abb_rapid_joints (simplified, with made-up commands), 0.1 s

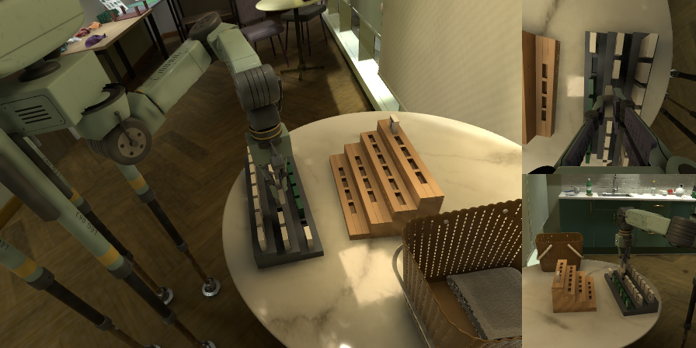R joints -52 106 81 129 72 87 3, 573 -97 885, 0 0 -100, -99 -15 0, 11. Torso joints 618. Base. Camera 596 -577 1346, -9 75 -65, 98 -6 -19
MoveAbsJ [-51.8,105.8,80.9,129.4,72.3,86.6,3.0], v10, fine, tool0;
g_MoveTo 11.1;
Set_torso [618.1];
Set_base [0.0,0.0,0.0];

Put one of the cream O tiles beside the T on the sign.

MoveAbsJ [-51.7,108.9,80.9,121.1,69.0,87.8,-10.4], v400, fine, tool0;
g_MoveTo 0.4;
Set_base [-0.1,0.0,0.0];
